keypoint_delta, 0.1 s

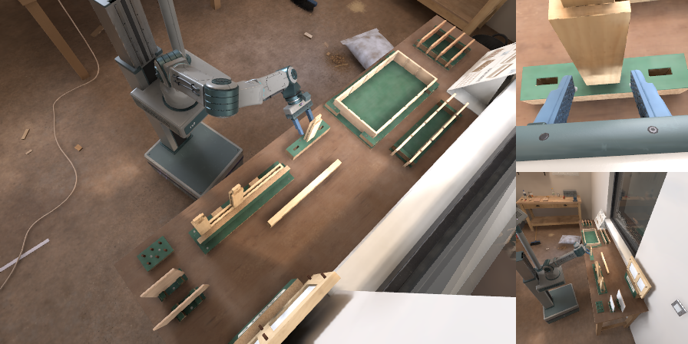R 255 954 613, 48 70 -54, -75 0 -66, 60. Base. Camera 1041, 5 92 39, 100 -5 0

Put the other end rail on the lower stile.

R516516482500500501500500501 B500500500
